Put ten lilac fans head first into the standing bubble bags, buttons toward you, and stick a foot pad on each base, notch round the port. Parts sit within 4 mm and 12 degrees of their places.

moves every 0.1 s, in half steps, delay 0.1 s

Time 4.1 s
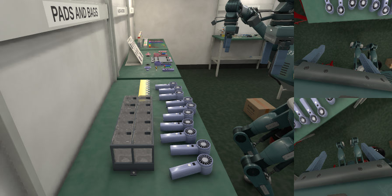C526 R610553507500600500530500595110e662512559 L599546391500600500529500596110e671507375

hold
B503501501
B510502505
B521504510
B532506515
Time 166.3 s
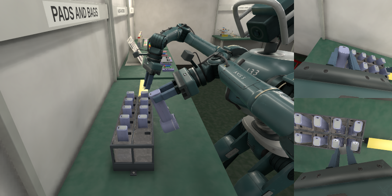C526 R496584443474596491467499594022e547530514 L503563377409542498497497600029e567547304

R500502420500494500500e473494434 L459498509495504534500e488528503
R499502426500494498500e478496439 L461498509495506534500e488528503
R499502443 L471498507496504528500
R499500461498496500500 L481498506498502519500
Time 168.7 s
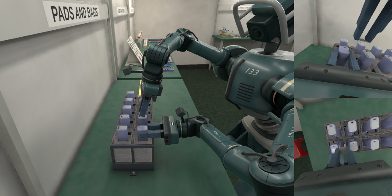C526 R492585387474596499495500600022e539532455 L492599381400508503503501600029e561574308

R497500476500506502500
R498500492500502500500
hold
hold
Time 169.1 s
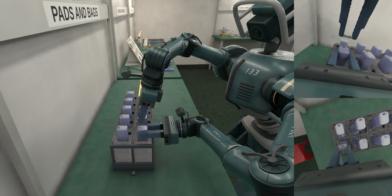C526 R491585380473596501502500600022e541535446 L492599381400508503503501600029e561574308

R502516500
R506530499e498502502
R506534501
R506528501
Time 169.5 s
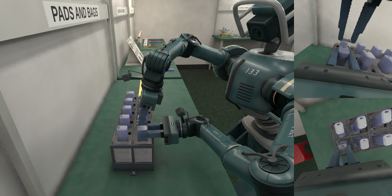C526 R492589380473596501502500600022e541535447 L492599381400508503503501600029e561574308

R504522499
R502516500500500500510
R500508500500500500505
hold
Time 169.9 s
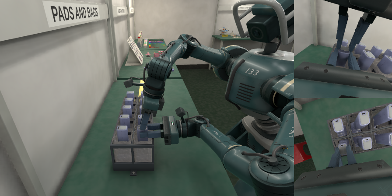C526 R493593380473596500502500600024e540537448 L492599381400508503503501600029e561574308

hold
hold
R500496500
R500492500
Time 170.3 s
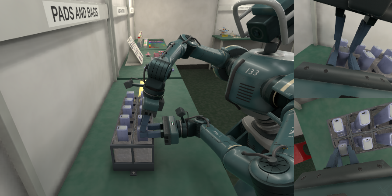C526 R493594380473596500502500600030e540537448 L492599381400508503503501600029e561574308

R500492500
hold
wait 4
R500502498
hold
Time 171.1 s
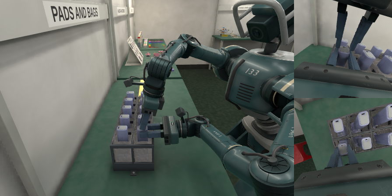C526 R493592380473596500502500600027e540536448 L492599381400508503503501600029e561574308

hold
hold
R494500501500500500486
R488500501
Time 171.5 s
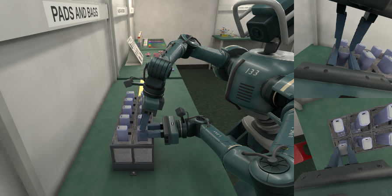C526 R493593380473596500502500600026e540536447 L492599381400508503503501600029e561574308

R488506501
R494512501
R498514500
R498518500
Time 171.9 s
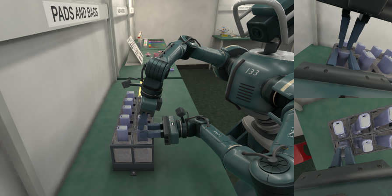C526 R491593380473596500502500600013e540538447 L492599381400508503503501600029e561574308

hold
L500502500
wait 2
R496496501
R496476501
R498458498
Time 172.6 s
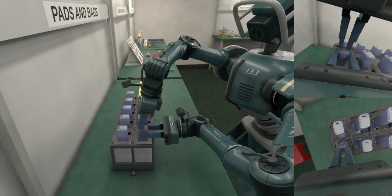C526 R491593380473596500502500600013e540538447 L492599381400508503503501600029e561574308

R502456498 L500502500500500500510
R500474500
R500492500 L500502500
hold
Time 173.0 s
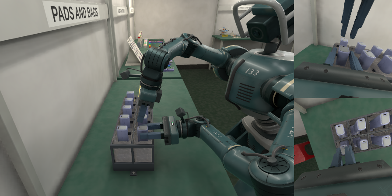C526 R491586380473596500502500600013e541535446 L492599381400508503503501600039e561574308

hold
L500500500500500500492
hold
hold
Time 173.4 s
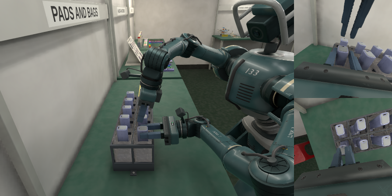C526 R491585380473596500502500600013e541535446 L492599381400508503503501600033e561574308

hold
hold
L500500500500500500511
hold
hold
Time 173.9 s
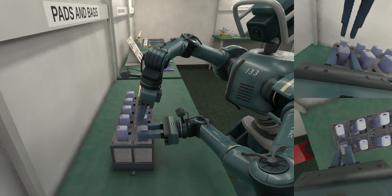C526 R491586380473596500502500600013e541535446 L492599381400508503503501600040e561574308

hold
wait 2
R500500525501500504540e496480528 L518496500
R500500551499500506540 L538494497500500500518
R500496580498502511540 L551492497499500496500
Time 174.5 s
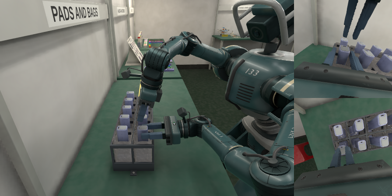C526 R491586384471596501502500600019e541534448 L495599380400508503503501600043e561574308

R500498598499500515536 L549492491500500490500e518488481
R500498609501500514500 L534492478500498482500e523474476
R501498611501500514500 L520496469500498471500e532464468
R501500611501500514500 L510498465501500467500e538460469
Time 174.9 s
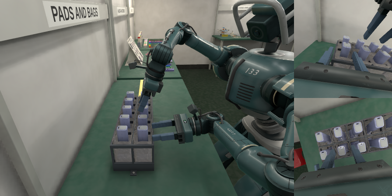C526 R491585405462592500502500600055e539526471 L503597377402518502502501600060e565572304

R501500611501500514500 L510498465500500465500
R501498611501500514500e528484602 L512498464500500465500
R501498611501500514500e535490601 L512498464500500465500
R501498611502500516500e539498600 L514498464500500465500
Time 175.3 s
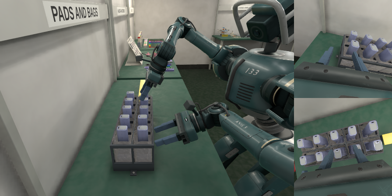C526 R491585428451587500502500600060e543521493 L506597369409542502502501600060e574564297

R501498611502500516500e543506599 L514498464500500465500
R500498609501500514500e547514598 L514498464500500465500
R500498609501500514500e553524597 L514496464500500465500
R500498609499500515500e559532597 L514498464500500465500
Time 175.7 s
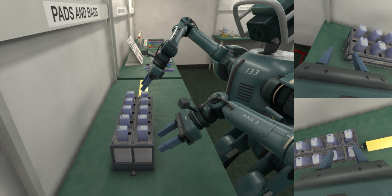C526 R492584455440580501501500600060e556524521 L509596360425566502503501600060e584557292

R500498609499500515500e561552597 L514496464500498465500
R500498607501502514500e563568594 L517496465498498466500
R501498604501502514500 L515496468499500467500
R501498584501500512500 L513498475500500475500
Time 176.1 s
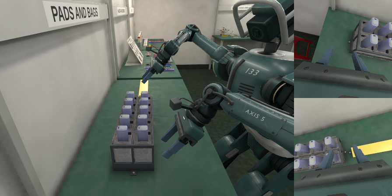C526 R492584478432573501502500600060e570537540 L512595353443582500502501600060e587554291

R501498557502500508500e540552540 L508498482500500484500
R500500529 L504500491500500492500
R500500508500502502500
hold
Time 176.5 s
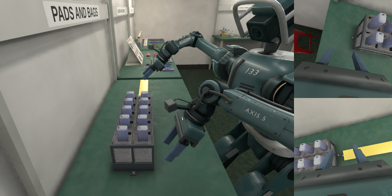C526 R493584486430571501501500600060e576544546 L513595350450587501502500600060e587554291

R500500500500500500500
hold
hold
hold
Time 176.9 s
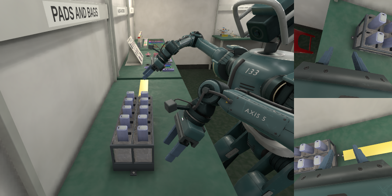C526 R493584486429571501501500600060e576544546 L513595350450587501502500600060e587554291

hold
hold
hold
hold
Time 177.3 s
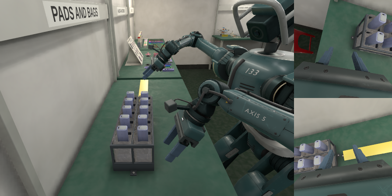C526 R493584486429571501502500600060e576544546 L513595350450587501502501600060e587554291

hold
hold
hold
hold
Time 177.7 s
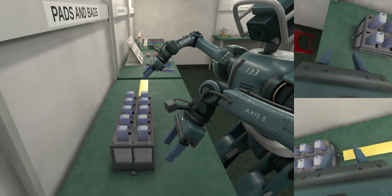C526 R493584486429571501502500600060e576544546 L513595350450587501502501600060e587554291

done
